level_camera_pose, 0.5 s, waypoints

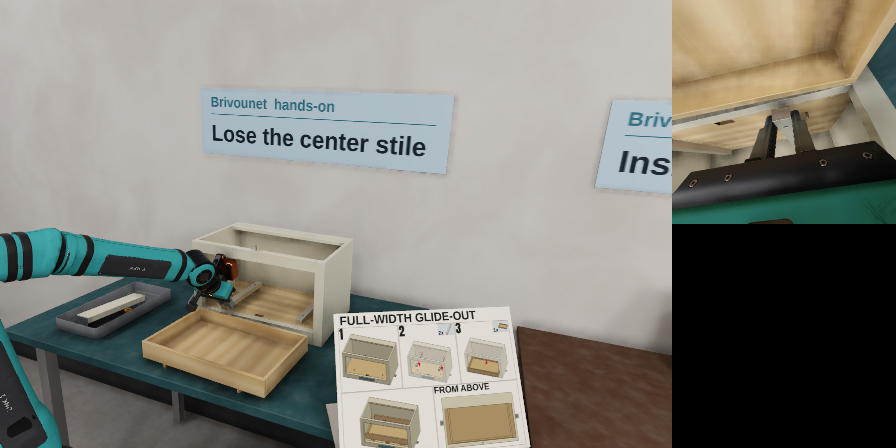R -326 612 1242, 22 77 60, -94 -1 35, 22. Base. Camera 687, 1 26 97, 100 -4 0
R418653561522577560406499535022 B500500500

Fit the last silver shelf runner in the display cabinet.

R418653563523576561406500535000
